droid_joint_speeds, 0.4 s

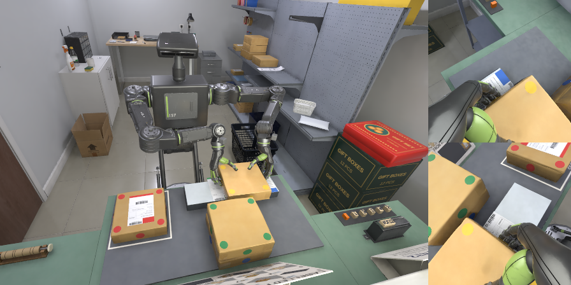R joints 81 -9 -95 95 -125 92 16, 401 180 918, 35 63 -70, 24 -78 -58, 84, tips 15 -1 124, 21 98 124, 4 99 125, -13 97 121, -27 96 107. L joints 87 89 -101 127 -115 57 -47, 407 328 918, 32 -64 -70, -29 -76 57, 85, tips 15 1 124, 21 -99 125, 4 -99 125, -13 -96 121, -27 -95 107. Torso joints 417. Base. Camera 1087 -100 1612, -79 23 -57, 24 97 6

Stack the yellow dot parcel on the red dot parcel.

[0.09, -0.04, 0.11, 0.00, 0.10, 0.09, -0.02, 0.24, 0.000, 0.000, 0.000, 0.000, -0.008, 0.002, 0.001, -0.010, 0.000, 0.000, -0.006, 0.001, 0.000, 0.000, 0.000, 0.09, 0.01, 0.13, 0.08, 0.14, 0.19, -0.01, 0.24, 0.000, 0.000, 0.000, 0.000, 0.009, -0.001, -0.001, 0.008, 0.001, -0.001, 0.004, -0.001, 0.000, 0.000, 0.000, 0.000, 0.000, 0.000, 0.000]
